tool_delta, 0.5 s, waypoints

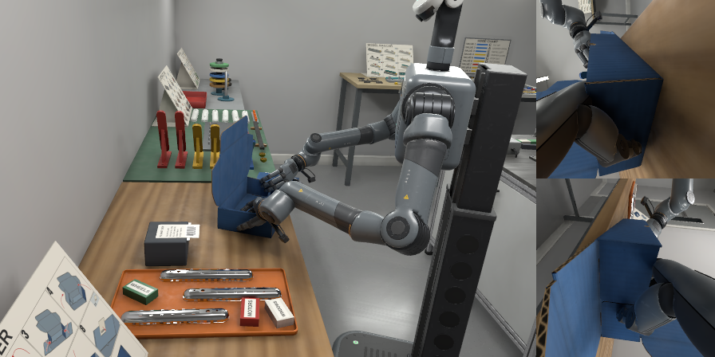R 29 651 1542, -85 52 -5, -7 -20 -98, 0, tips 17 42 122, 25 60 122, 6 56 125, -14 59 121. L -39 663 1277, -70 64 31, -34 7 -94, 6, tips 18 -23 124, 24 -45 116, 6 -46 113, -13 -46 111. Base. Camera 693, 2 37 93, 100 -5 0

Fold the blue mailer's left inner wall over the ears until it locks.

R506510508500499499503t500498500i500502500m500502500r500502500 L509498509492507509494t499489498i500503498m500503498r500503498
